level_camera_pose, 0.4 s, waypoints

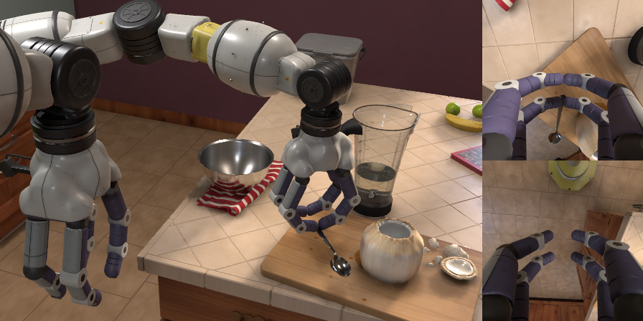R -231 605 718, 0 100 0, 25 0 97, 40, tips 30 -33 234, 29 33 234, -29 33 234, -29 -33 235. L 177 755 1090, 1 100 0, 94 -1 35, 0, tips 29 12 210, 29 -10 210, -29 -14 210, -29 14 210. Camera 816, 1 48 88, 100 -2 0
R442651429500600500525500597040t500500500i500500500m500500500r500500500 L544689523501600500594499535000t500500500i500500500m500500500r500500500

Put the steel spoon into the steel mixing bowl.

Rt500500499i500501499 L540682523500600500594501535000t500499500i500502499m500504498r500498499
